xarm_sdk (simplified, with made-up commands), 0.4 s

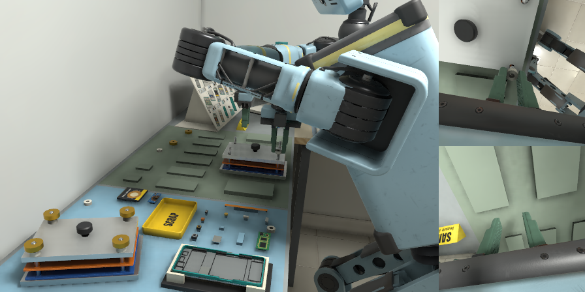R 521 -279 837, 0 0 -100, -29 96 0, 36. L 302 -36 856, -1 0 -100, -97 -24 1, 18. Base. Camera -13 914 1221, 44 -83 -35, -87 -48 3
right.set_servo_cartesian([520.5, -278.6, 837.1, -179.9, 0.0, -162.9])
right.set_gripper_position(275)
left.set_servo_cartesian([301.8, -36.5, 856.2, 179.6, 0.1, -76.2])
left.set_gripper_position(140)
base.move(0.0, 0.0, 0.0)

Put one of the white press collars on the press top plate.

left.set_servo_cartesian([301.8, -36.6, 839.6, 179.6, 0.1, -76.3])
left.set_gripper_position(94)
